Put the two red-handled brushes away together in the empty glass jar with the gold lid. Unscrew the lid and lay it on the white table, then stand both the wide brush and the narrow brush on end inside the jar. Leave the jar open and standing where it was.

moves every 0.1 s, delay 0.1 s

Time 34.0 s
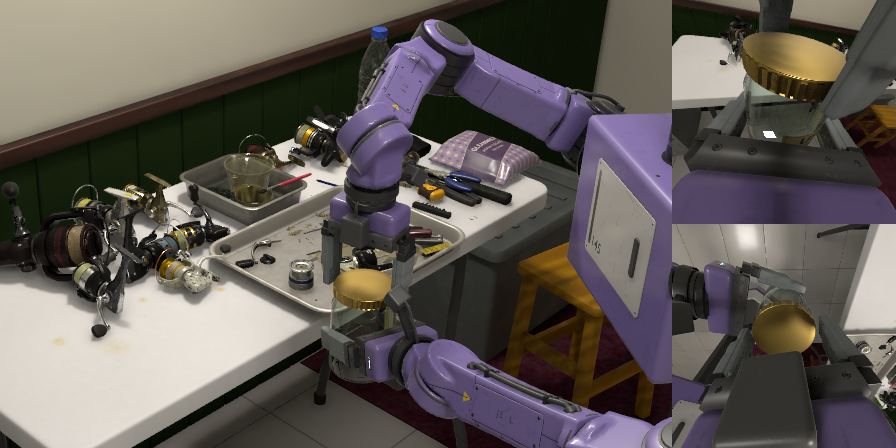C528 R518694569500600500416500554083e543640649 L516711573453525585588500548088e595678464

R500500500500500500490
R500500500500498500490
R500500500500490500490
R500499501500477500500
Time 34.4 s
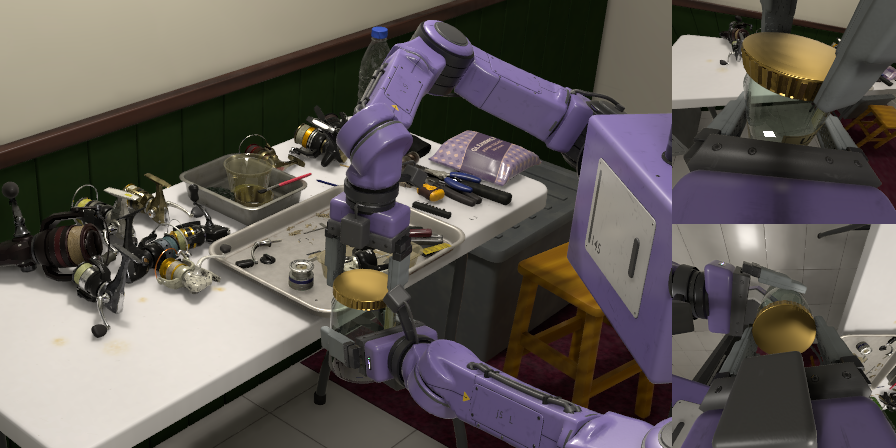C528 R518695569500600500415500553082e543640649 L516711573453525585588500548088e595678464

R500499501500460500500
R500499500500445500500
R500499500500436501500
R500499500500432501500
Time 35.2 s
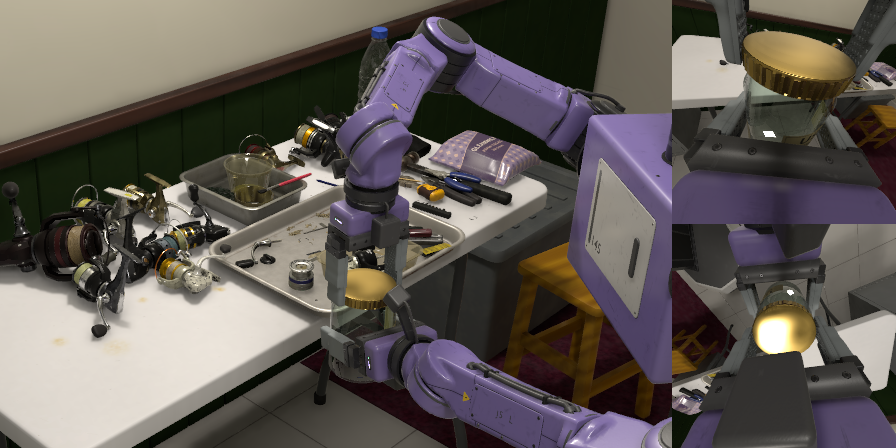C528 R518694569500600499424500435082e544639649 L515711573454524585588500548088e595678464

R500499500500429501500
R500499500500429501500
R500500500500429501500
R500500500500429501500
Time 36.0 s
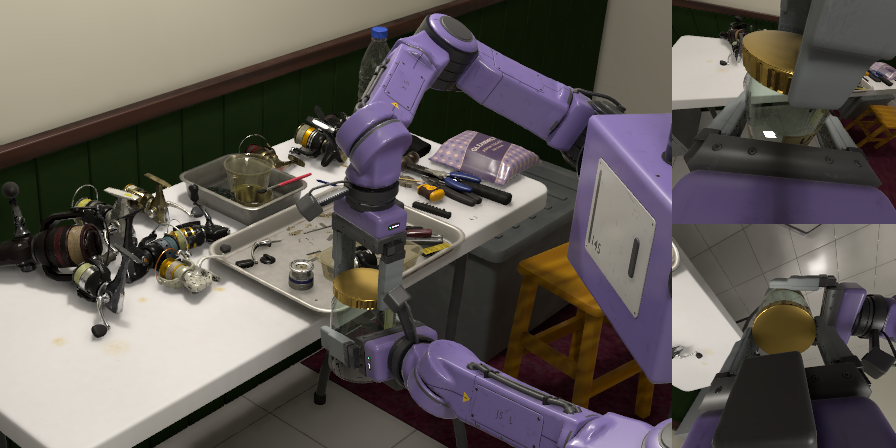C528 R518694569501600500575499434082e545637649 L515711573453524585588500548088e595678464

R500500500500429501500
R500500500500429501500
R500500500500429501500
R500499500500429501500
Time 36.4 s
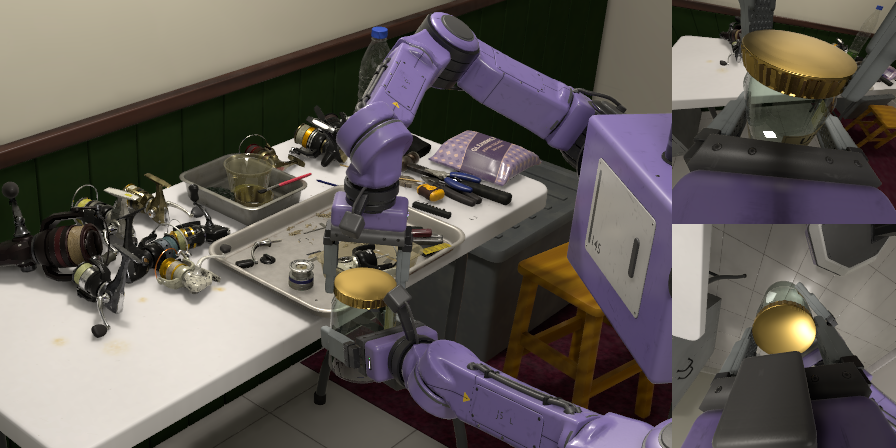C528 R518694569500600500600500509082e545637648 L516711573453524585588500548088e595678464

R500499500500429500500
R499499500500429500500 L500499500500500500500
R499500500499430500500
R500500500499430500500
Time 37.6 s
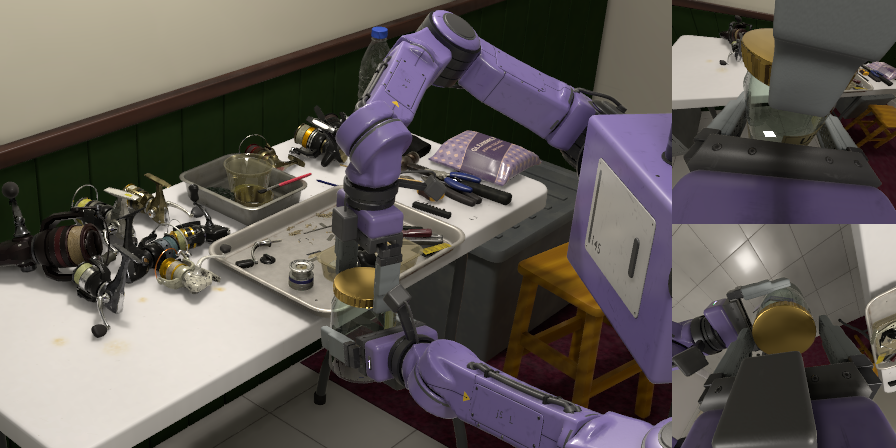C528 R517694569500600500453500588094e545636648 L516711573453524585588500548088e595678464

hold
hold
hold
R501499501499511501500
R500499500499523503500
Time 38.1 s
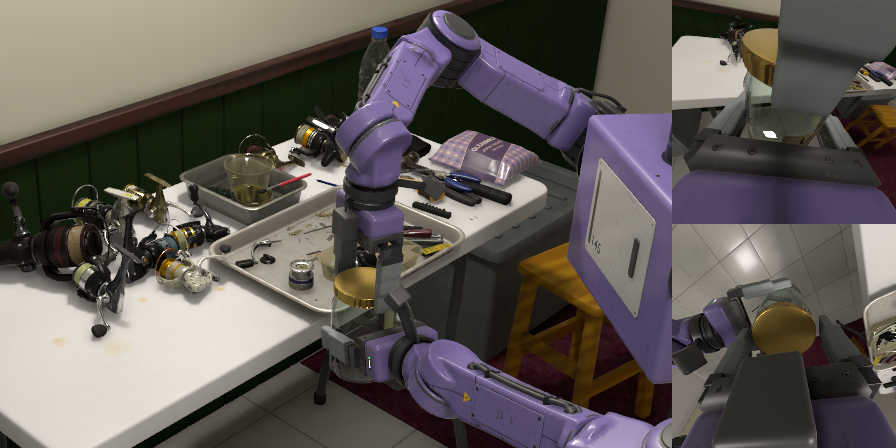C528 R517694569500600500452500588094e545636648 L516711573453524585588500548088e595678464

R500499500499541504500
R500499500500555506500
R500499501500564507500
R500499501501568507500
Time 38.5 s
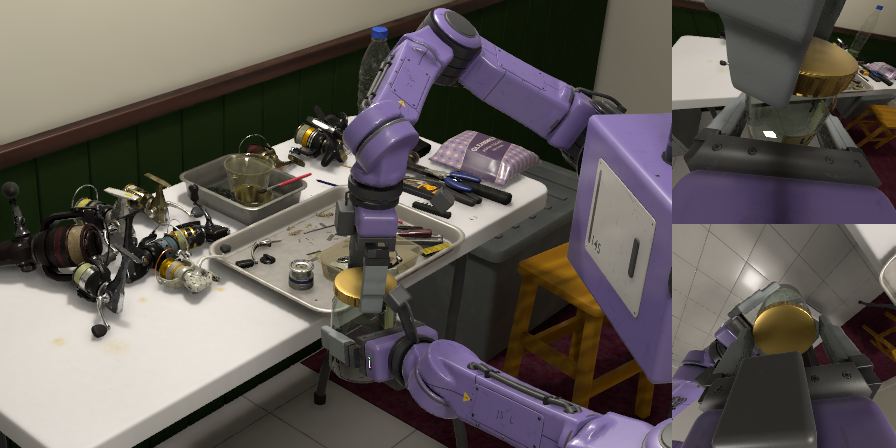C528 R517694569495600500497500600094e545635649 L516711573453524585588500548088e595678464

R500499501502570507500
R500499501504571506500
R500499501505571505500
R500499502506571504500
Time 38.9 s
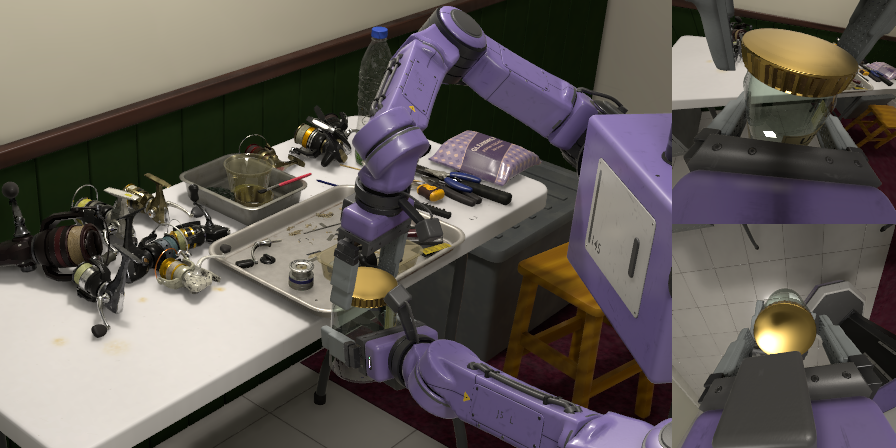C528 R517693569491599509569500572094e547634645 L516711573453524585588500548088e595678464

R501499502507571503500
R502499502508570502500
R503499501508568500500
R503499500507564499500
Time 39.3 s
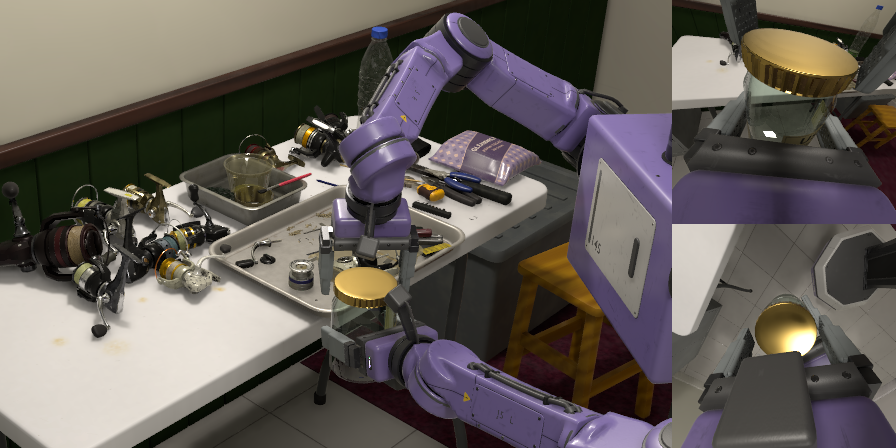C528 R517693570501598521600499500094e548634637 L516711573453524585588500548088e595678464

R502499500505551498500
R501499500504535499460
R501500500502519499460
R501500500501508500460
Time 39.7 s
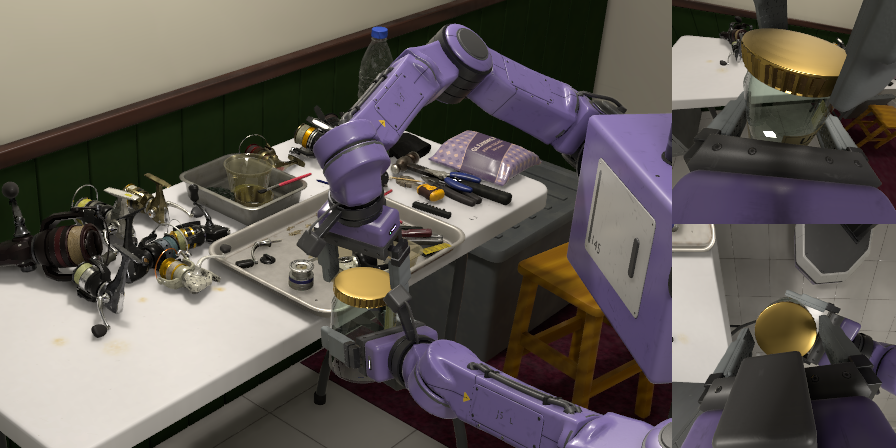C528 R518693570515596523585500447083e548636633 L516711573453524585588500548088e595678464

R500500500500502500490
R500500500500499500490
R500500501500492500490
R500500501500483500500
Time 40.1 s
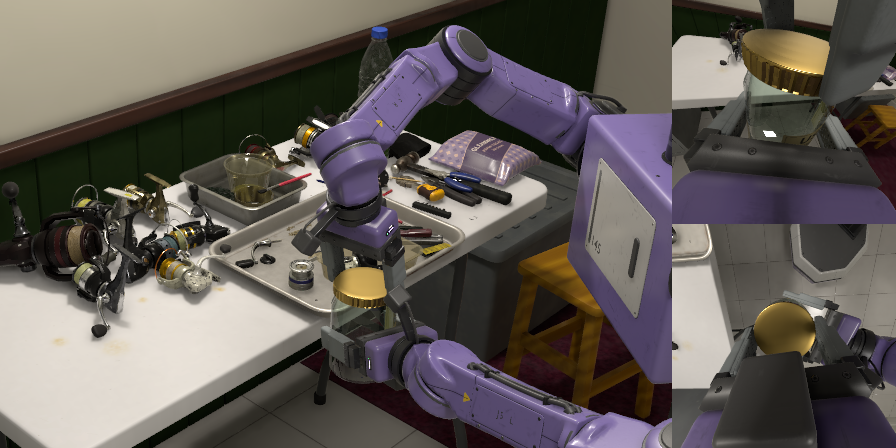C528 R518693570516596523583500444083e547637632 L516711573453524585588500548088e595678464

R499500501500469501500
R499500501500456501500
R498500500500446500500
R498500500500440500500
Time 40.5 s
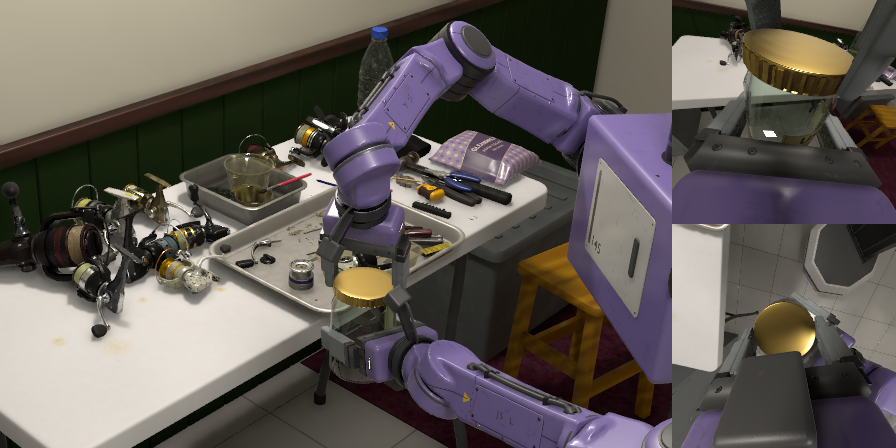C528 R518693570506596526597500477083e549635632 L516711573453524585588500548088e595678464

R498500500500438500500
R498500500500437500500
R498500500500437500500
R498500499501437500500
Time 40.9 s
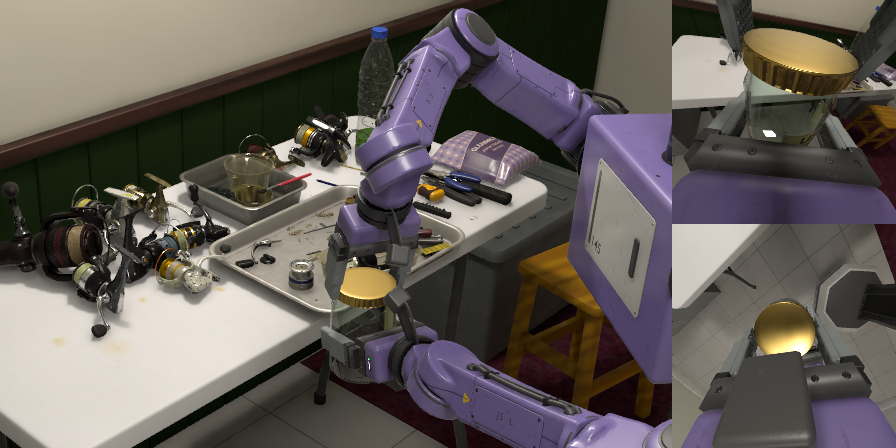C528 R517693570487596524589500546083e550631635 L516711573454524585588500548088e595678464

R499500499501436501500
R499500499501436501500
R499500499501437501500
R500500499501438500500
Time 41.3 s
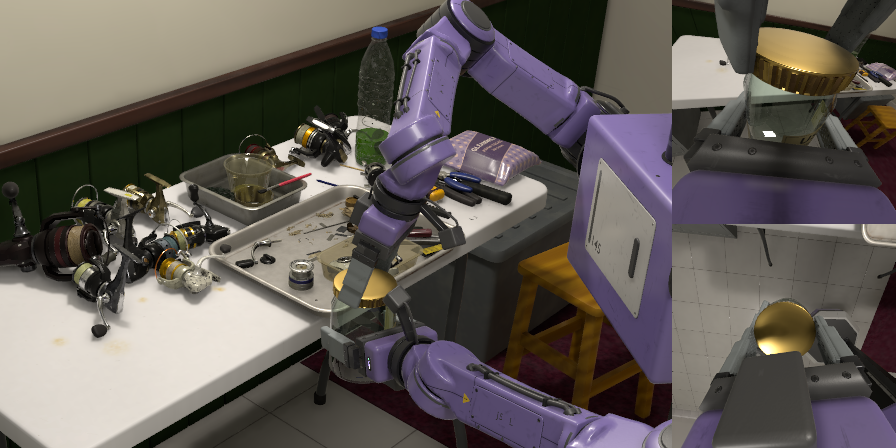C528 R517692569473596507526501596083e549630647 L516711573454524585588500548088e595678464

R500499498501440500500
R500498498501445500500
R500496499500458500500
R500494499500471500500
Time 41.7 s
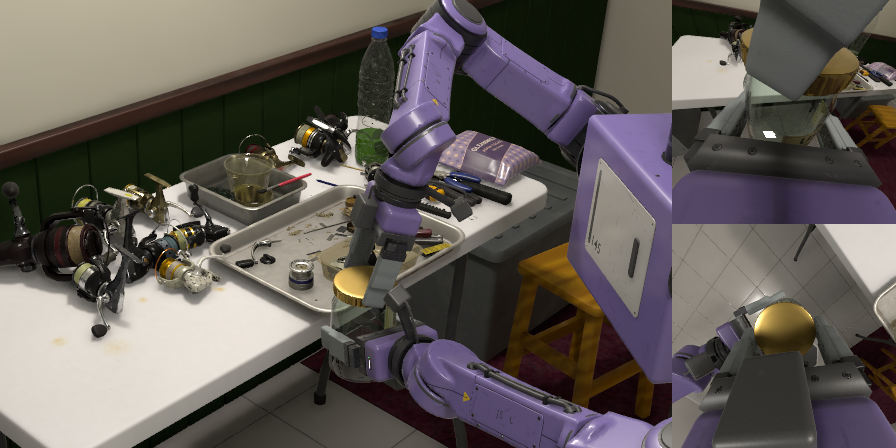C528 R517692569474596492469500595083e548632654 L516711573453524585588500548088e595678464

R500495500500484500500
hold
hold
R500499500
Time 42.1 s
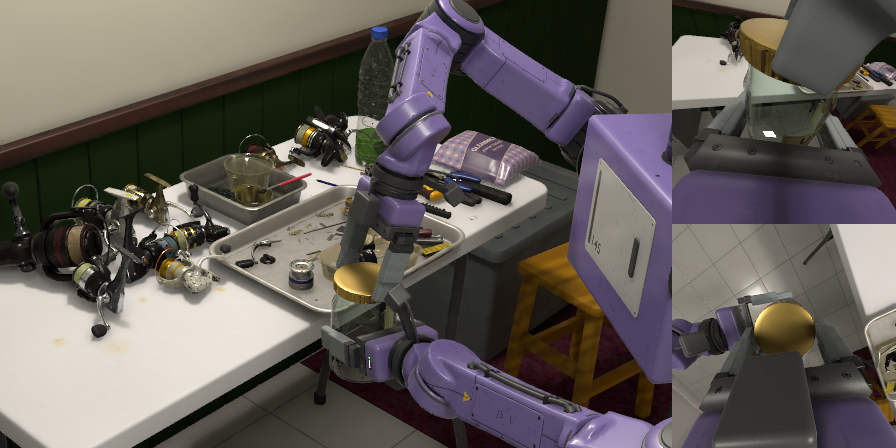C528 R517691568476596487451500587083e547633658 L516711573453524585588500548088e595678464

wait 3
R500496500
R499492501500501500500
R494488503500504500500
R487487508500508500500
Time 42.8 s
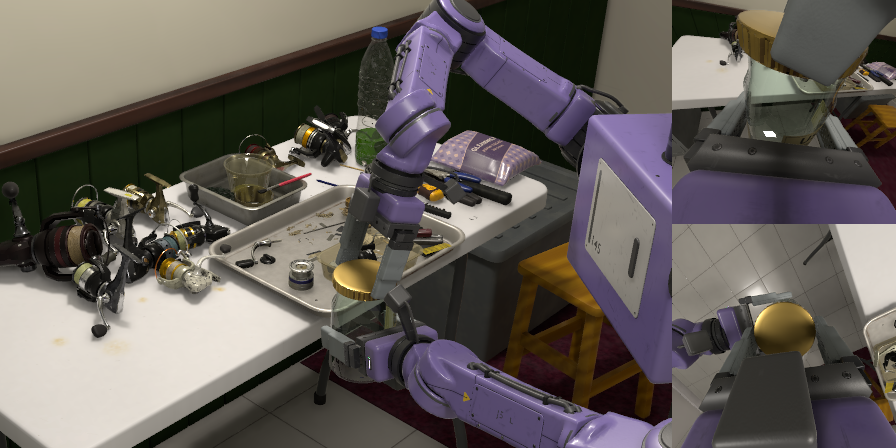C528 R516689569476596487452500588083e548632658 L516711573453524585588500548088e595678464

R472490515500513500500
R457494523500518500500
R442498531500521500500
R434499536500522501500
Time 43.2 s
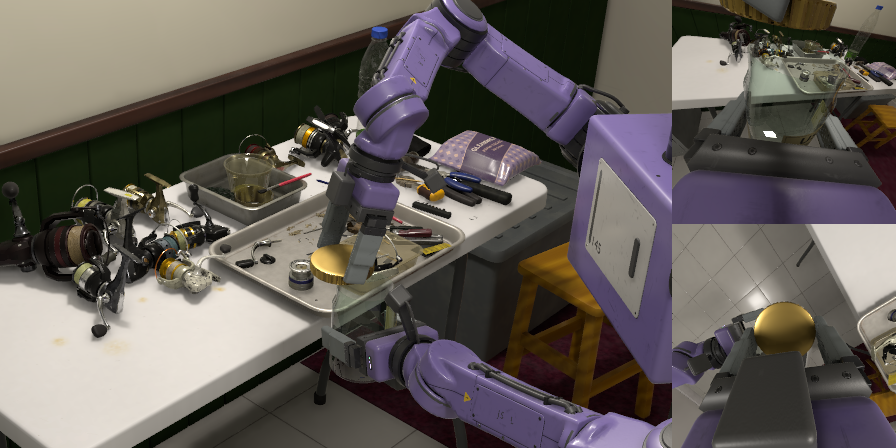C528 R504686575475596491469500595083e548632658 L516711573453524585588500548088e595678464

R429500539500523501500
R427500540500523501500
R427502540500521501500
R427506539500517501500
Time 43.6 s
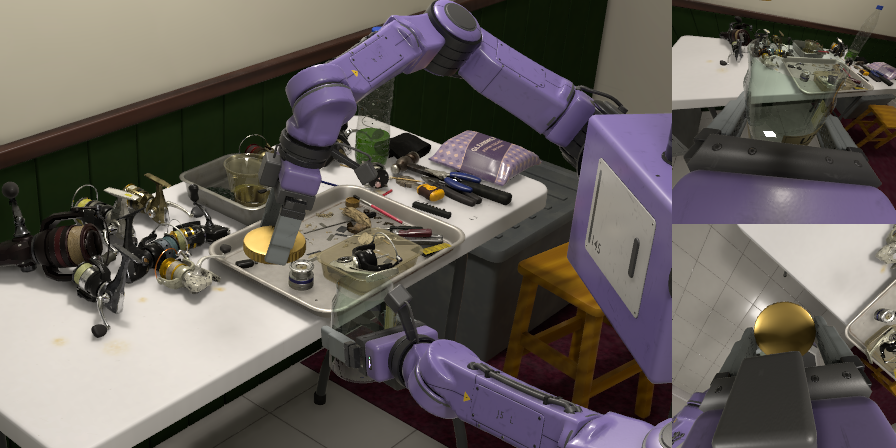C528 R480686587473596498494500600083e545636655 L516711573453524585588500548088e595678464

R430520537500512501500
R435537534
R446557528501503501500
R458572522
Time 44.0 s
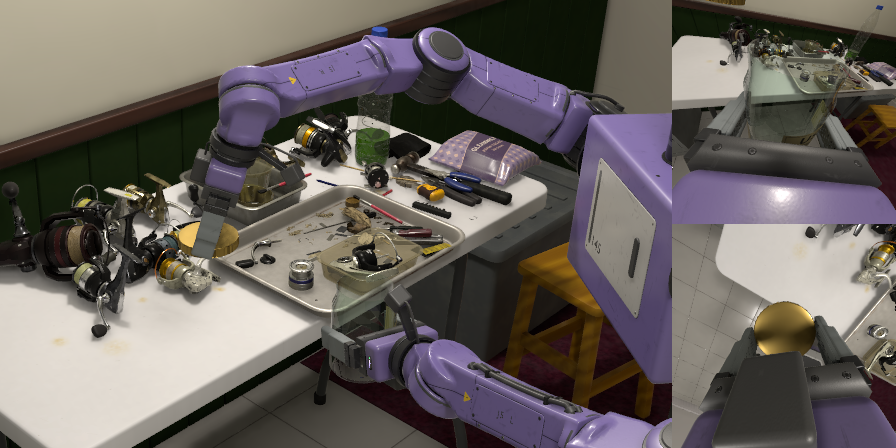C528 R460693596473596500504501600083e542643648 L516711573453524585588500548088e595678464

R474582514
R486586507
R495586502
R499583500
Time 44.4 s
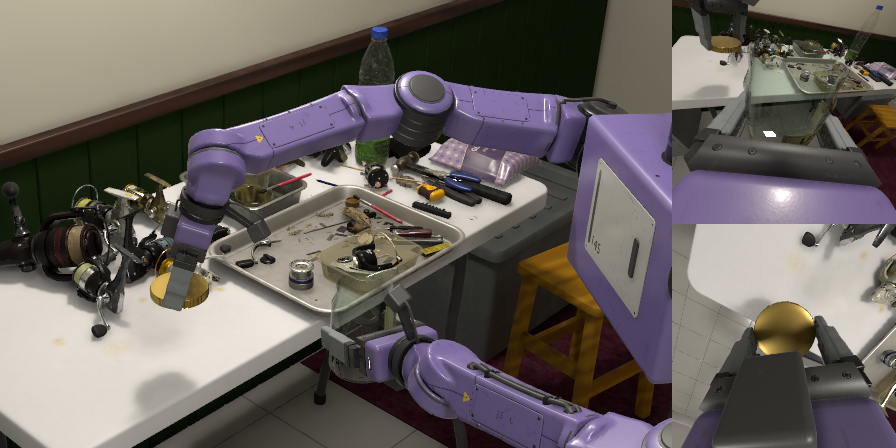C528 R451723601473596502505500600083e537662643 L516711573453524585588500548088e595678464

R501574499
R501562499
R501544499
R501527499500500501511
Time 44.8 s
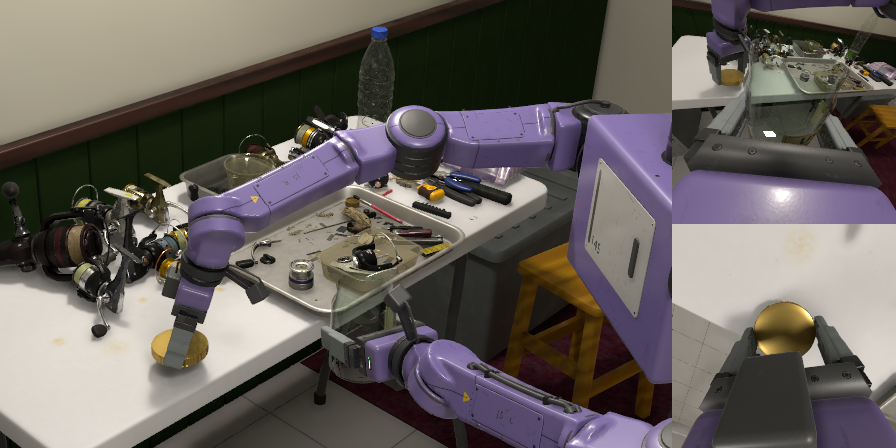C528 R451745601473596501505500600083e537674641 L516711573453524585588500548088e595678464

R501513500
R501505500500500500500
hold
hold
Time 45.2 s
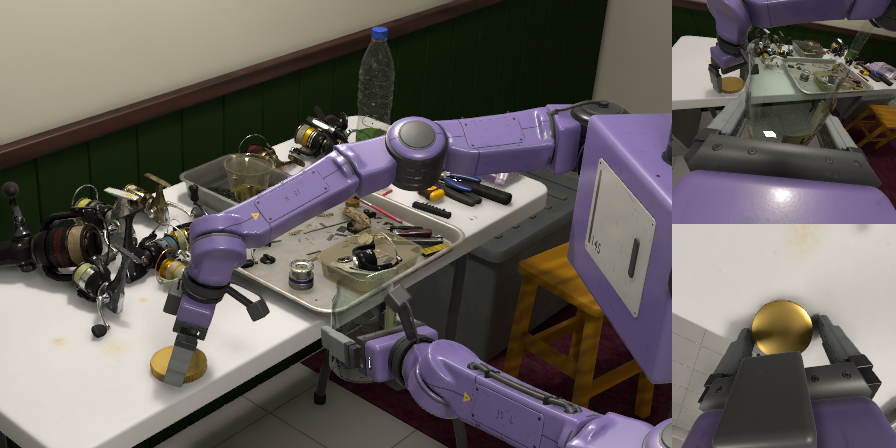C528 R451748601473596501505500600094e537676640 L516711573453524585588500548088e595678464

R500499500
R500496500
R500484500
R501471501499501500500
R502456505498505501500
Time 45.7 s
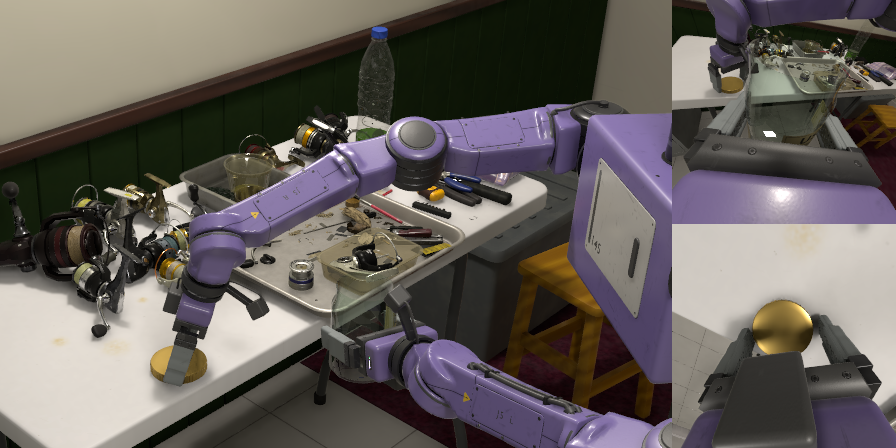C528 R451747601473596501505500600094e537675640 L516711573453524585588500548088e595678464

R504446511496512501460
R510443525491527502460 L499499502
R515446540486542503460 L496499504500499500500
R522458557481555504469 L490499511500497500500
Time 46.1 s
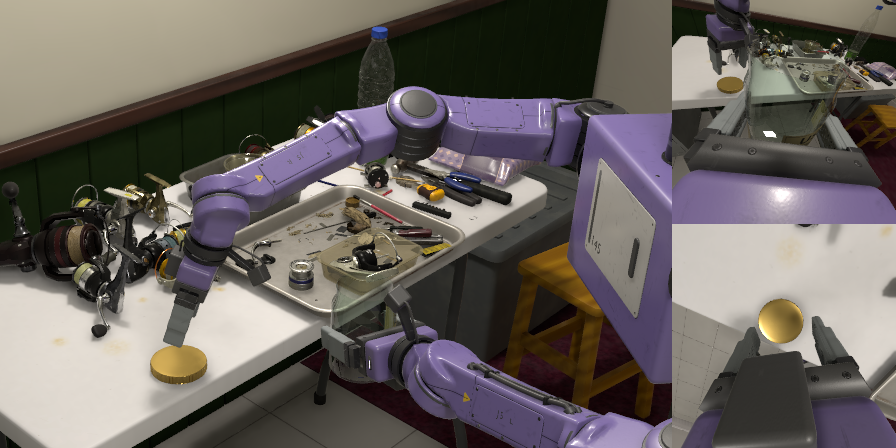C528 R452729605471596501523506597054e537661655 L515711573453524585588500548088e594678464

R526472569478561505500 L482499518500495500500
R530486576476565505500 L473499528500493500500
R532494579474566504500 L466500535500491500500
R532499580473566503500 L459500542500490500500
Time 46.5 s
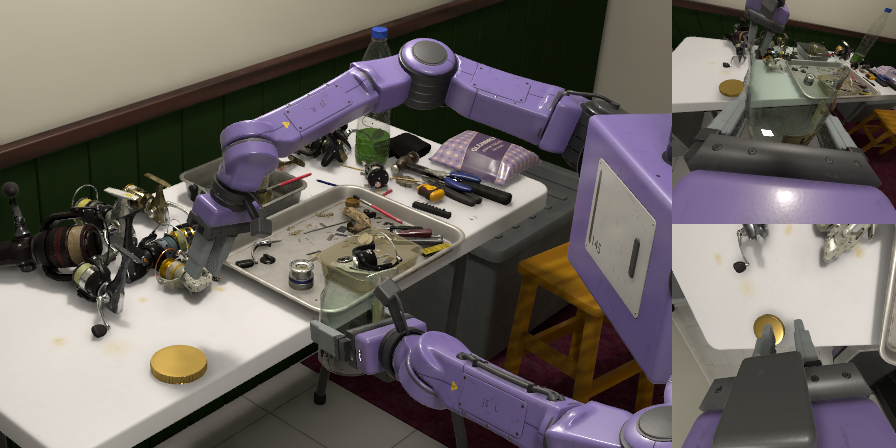C528 R459720624466594499571526565030e543655676 L510711578450524583586500552088e588676468

R532501581472565503500 L454499546500489500500e450481551
R532501581472565503500 L451499549500489500500e452482557
R532501582471565503500 L450498551500489501500e456483563
R532500581470565502500 L450498552500489501500
